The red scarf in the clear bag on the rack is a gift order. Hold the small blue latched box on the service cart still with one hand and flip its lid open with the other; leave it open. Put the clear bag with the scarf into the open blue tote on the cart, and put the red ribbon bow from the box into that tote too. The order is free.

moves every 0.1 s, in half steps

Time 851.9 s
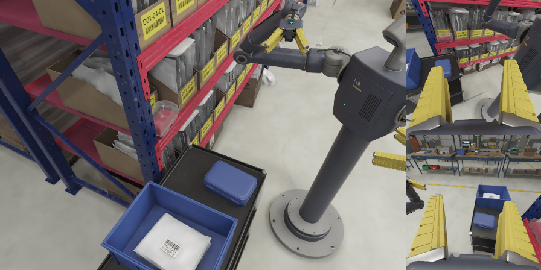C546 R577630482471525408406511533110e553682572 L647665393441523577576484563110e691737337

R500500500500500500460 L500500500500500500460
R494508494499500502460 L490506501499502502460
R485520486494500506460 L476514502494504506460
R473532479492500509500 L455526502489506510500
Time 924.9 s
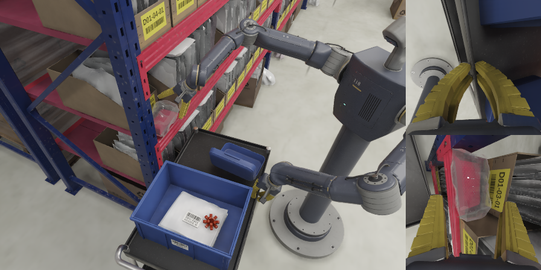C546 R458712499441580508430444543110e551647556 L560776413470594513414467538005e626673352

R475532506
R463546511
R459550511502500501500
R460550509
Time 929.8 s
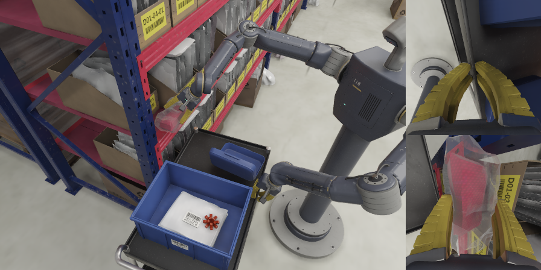C546 R464717491441580509430444543082e550647552 L560776413470594513414467538005e626673352

hold
hold
hold
hold
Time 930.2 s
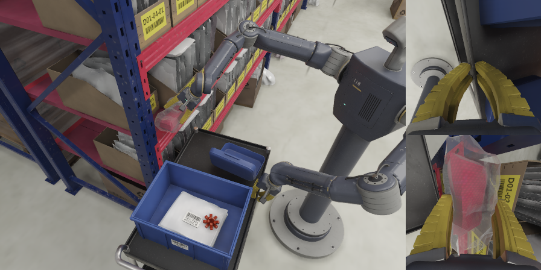C546 R464717491441580509430444543082e550647552 L560776413470594513414467538005e626673352

hold
hold
hold
hold
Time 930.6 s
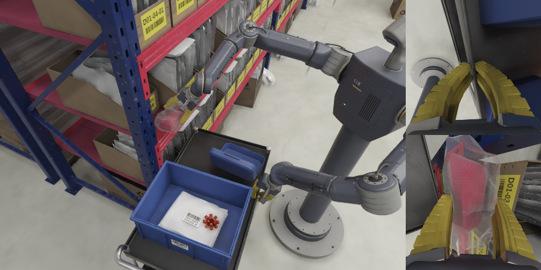C546 R464717491441580509430444543082e550647552 L560776413470594513414467538005e626673352

hold
hold
hold
hold
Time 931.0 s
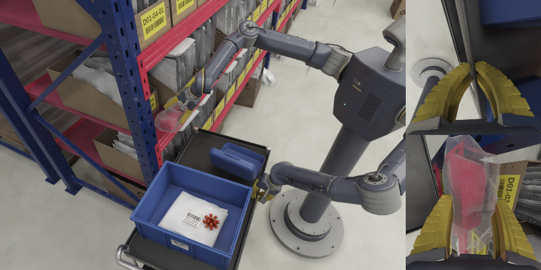C546 R464717491441580509430444543082e550647552 L560776413470594513414467538005e626673352

hold
hold
hold
hold
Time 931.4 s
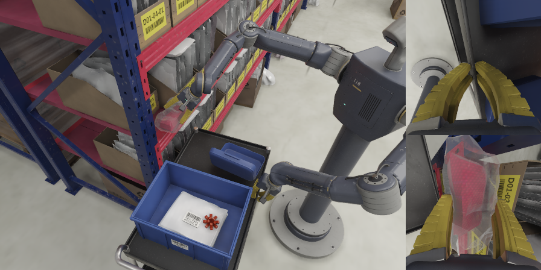C546 R464717491441580509430444543082e550647552 L560776413470594513414467538005e626673352

hold
hold
hold
hold
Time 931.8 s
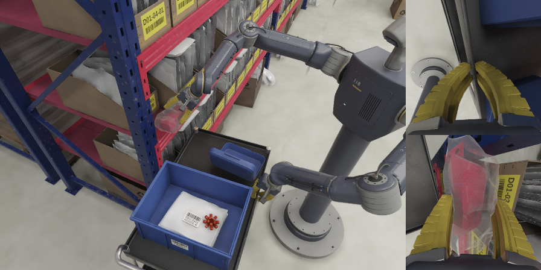C546 R464717491441580509430444543082e550647552 L560776413470594513414467538005e626673352

hold
hold
hold
hold
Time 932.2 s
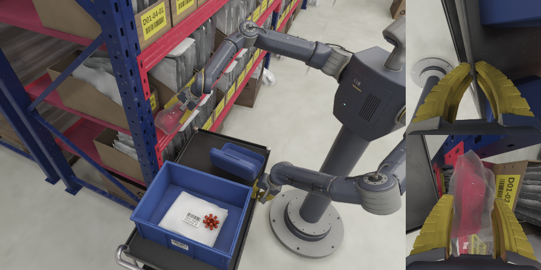C546 R464717491441580509430444543079e550647552 L560776413470594513414467538005e626673352

hold
R500500500500500500506
hold
hold
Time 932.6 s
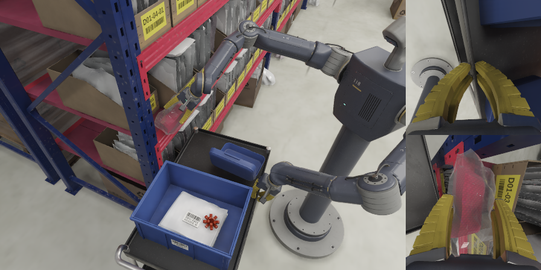C546 R464717491441580509430444543080e550647552 L560776413470594513414467538005e626673352

hold
hold
hold
hold
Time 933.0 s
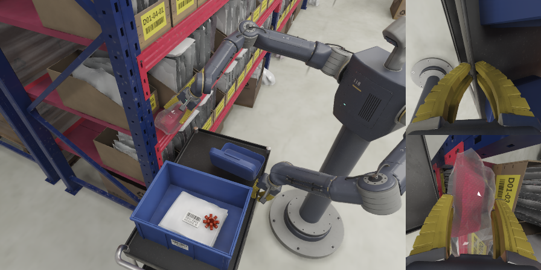C546 R464717491441580509430444543081e550647552 L560776413470594513414467538005e626673352

hold
hold
hold
hold
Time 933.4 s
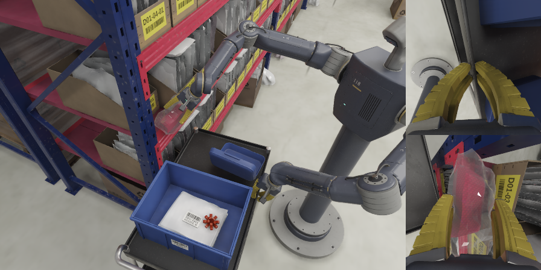C546 R464717491441580509430444543081e550647552 L560776413470594513414467538005e626673352

hold
hold
hold
hold
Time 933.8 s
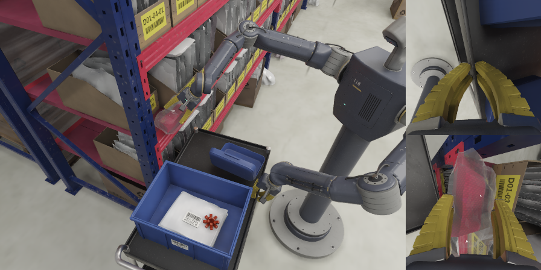C546 R464717491441580509430444543080e550647552 L560776413470594513414467538005e626673352

hold
hold
hold
hold
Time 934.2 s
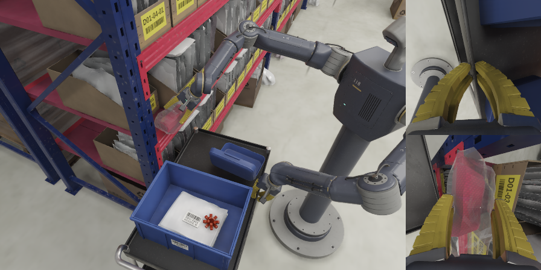C546 R464717491441580509430444543081e550647552 L560776413470594513414467538005e626673352

hold
hold
hold
hold
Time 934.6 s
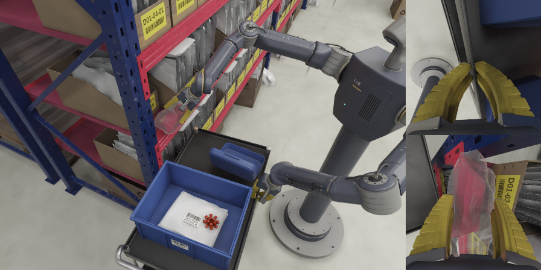C546 R464717491441580509430444543080e550647552 L560776413470594513414467538005e626673352

hold
hold
hold
hold
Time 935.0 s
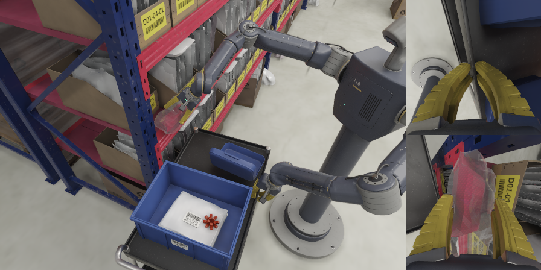C546 R464717491441580509430444543080e550647552 L560776413470594513414467538005e626673352

hold
hold
hold
hold
hold
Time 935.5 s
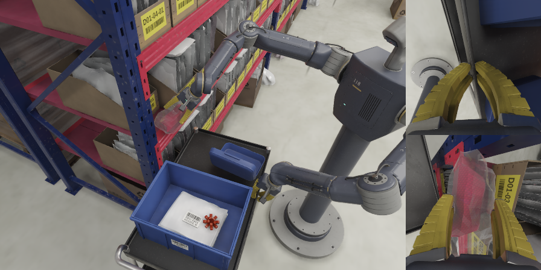C546 R464717491441580509430444543080e550647552 L560776413470594513414467538005e626673352

hold
hold
hold
hold
